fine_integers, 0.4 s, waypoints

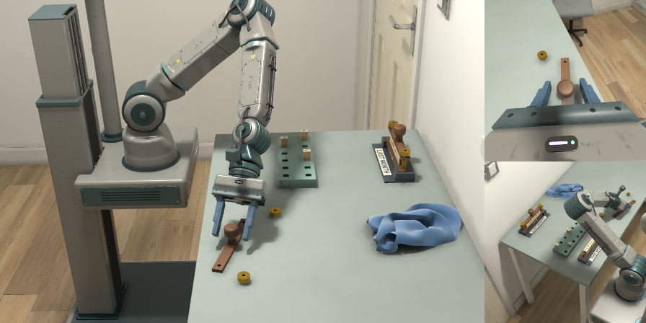R 311 -466 817, -21 -73 -65, -97 26 1, 56. Camera 405 -1619 1594, -5 88 -47, 100 3 -4
31067,-46590,81734,14468,-18741,6528,5591

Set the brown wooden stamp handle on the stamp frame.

31044,-46585,81717,14467,-18749,6537,1972
